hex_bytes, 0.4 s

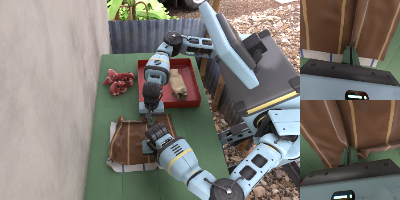R 5 959 738, -1 100 -7, -100 -1 -5, 6. L 26 958 552, 0 99 14, 100 0 6, 3. Base. Camera 974, 0 73 68, 100 0 0

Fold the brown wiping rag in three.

80F811667802822800FF28437E462180381E7FFFEF800800800
